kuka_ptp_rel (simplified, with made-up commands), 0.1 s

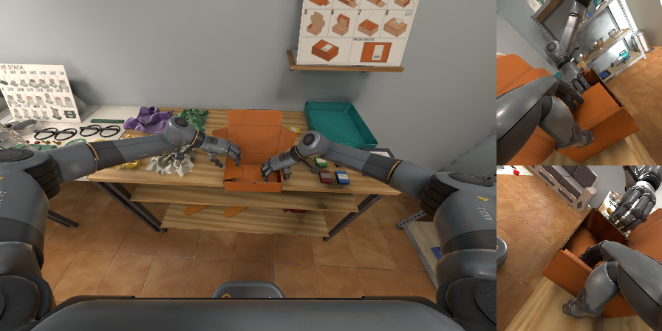R joints 52 55 -72 75 -59 52 99, 543 -118 817, 1 4 -100, 2 100 4, 68, tips 17 5 123, 27 88 124, 6 89 124, -16 89 121. L joints 64 59 -86 79 -26 49 82, 558 80 896, 1 -30 -95, 1 95 -30, 53, tips 17 -12 124, 27 -82 125, 6 -81 125, -16 -81 121. Torso joints 647. Base. Head 0 50. Camera 124 0 1398, 64 0 -77, 0 -100 0

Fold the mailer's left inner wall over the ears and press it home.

R: PTP_REL {A1 -0.02, A2 -0.03, A3 0.01, A4 -0.09, A5 0.04, A6 0.03, A7 -0.07}
R: GRIP(70.7)
L: PTP_REL {A1 2.21, A2 -1.64, A3 -2.88, A4 -1.04, A5 -3.08, A6 -0.90, A7 3.10}
L: GRIP(52.4)
